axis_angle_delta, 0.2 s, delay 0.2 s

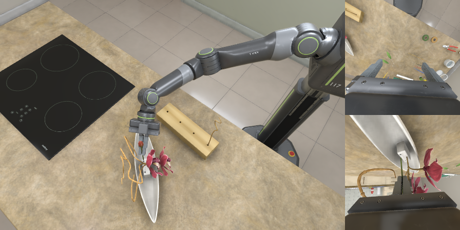R 585 -673 128, 77 17 -62, -20 98 2, 3. L 622 -48 481, 0 0 -100, 0 100 0, 110. Camera 895 -477 979, -50 -14 -85, -34 94 4

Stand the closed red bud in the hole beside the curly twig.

right position: -2.0 -0.3 0.7; rotation: -0.35 -0.93 0.07 0.6; gripper: 0.4
left position: 0.1 0.0 0.0
